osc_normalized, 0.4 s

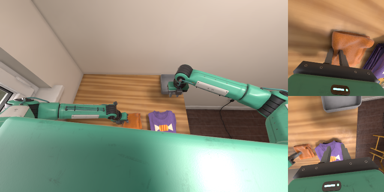R 512 -149 220, 0 0 -100, 13 -99 0, 34. L 364 174 19, 3 -29 -96, 12 -95 30, 21. Base. Head 6 60. Camera 121 7 856, 50 5 -87, 10 -99 0

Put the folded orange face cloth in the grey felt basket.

[0.000, 0.000, 0.000, 0.000, 0.000, 0.000, 0.38, 0.002, -0.024, 0.004, -0.037, -0.002, 0.002, 0.76, 0.000, 0.000, 0.000, 0.000, 0.000]
